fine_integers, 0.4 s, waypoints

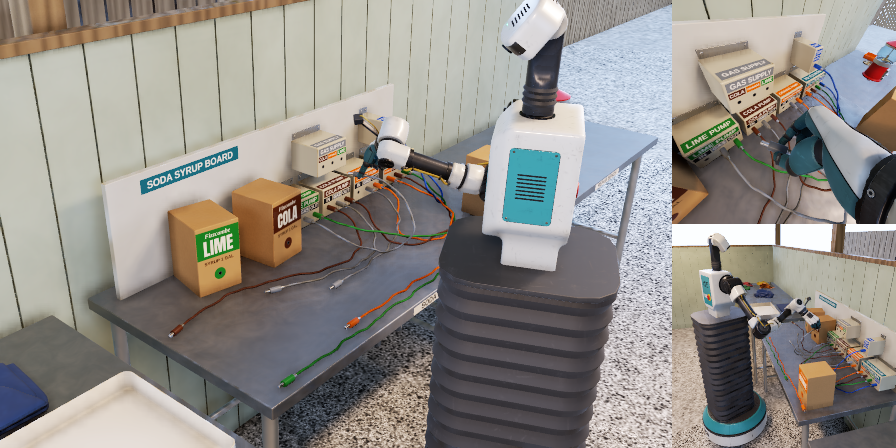R 460 -509 227, 47 3 -88, 5 -100 -1, 3, tips 15 34 124, 16 60 125, 7 45 63, -10 43 56, -22 42 51. Base. Camera -4 1452 1053, 24 -87 -44, -96 -27 1
45978,-50853,22731,-30267,-682,-7528,307,1488,3419,12405,1564,5959,12508,684,4495,6276,-1005,4338,5569,-2194,4181,5094,0,0,0

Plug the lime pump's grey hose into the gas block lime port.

47179,-58601,21816,-30818,3850,-7720,0,1699,5539,11603,1968,3865,11613,681,4497,6291,-1018,4367,5551,-2128,4104,5154,-2,14,-1
